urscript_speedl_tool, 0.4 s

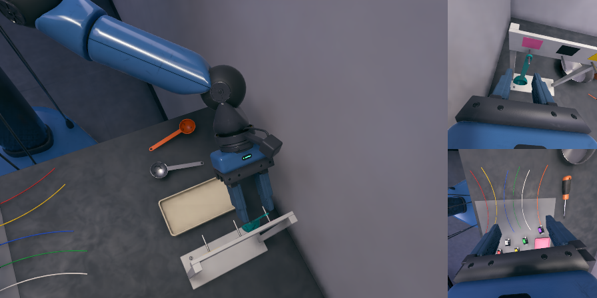R -349 436 17, 18 98 -3, 57 -13 -81, 94. L 136 535 140, 35 61 -71, -90 0 -44, 42. Base. Camera 682, 13 89 43, 99 -15 0

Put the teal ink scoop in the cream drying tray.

speedl(in_tool([0.000, 0.000, 0.000, 0.00, 0.00, 0.00]), a=5) # right
rq_move(0) # right
speedl(in_tool([0.005, -0.001, 0.013, 0.00, 0.00, 0.00]), a=5) # left
rq_move(139) # left
set_base([0.000, 0.000, 0.000])
